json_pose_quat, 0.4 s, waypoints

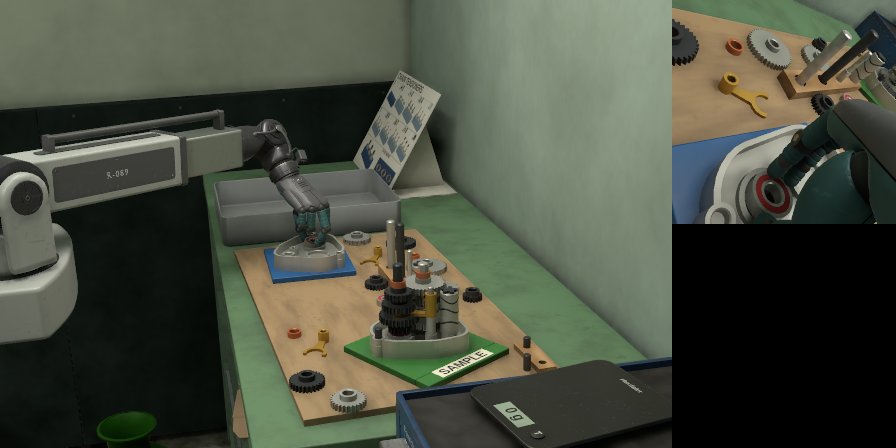R 615 284 60, -1 1 -100, 59 -81 -1, 29, tips 15 21 122, 23 64 123, 6 66 121, -8 30 73, -17 31 64. Base. Camera 305 -1557 695, 18 93 -31, 98 -20 -4
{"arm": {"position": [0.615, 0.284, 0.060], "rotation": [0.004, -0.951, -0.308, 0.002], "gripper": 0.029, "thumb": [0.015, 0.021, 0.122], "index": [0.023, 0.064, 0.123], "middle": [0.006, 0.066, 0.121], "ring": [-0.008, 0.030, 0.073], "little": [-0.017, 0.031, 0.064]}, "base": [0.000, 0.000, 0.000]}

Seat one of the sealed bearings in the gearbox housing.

{"arm": {"position": [0.615, 0.284, 0.062], "rotation": [0.004, -0.951, -0.308, 0.003], "gripper": 0.011, "thumb": [0.016, 0.033, 0.119], "index": [0.023, 0.058, 0.121], "middle": [0.006, 0.065, 0.121], "ring": [-0.008, 0.028, 0.068], "little": [-0.016, 0.030, 0.059]}}
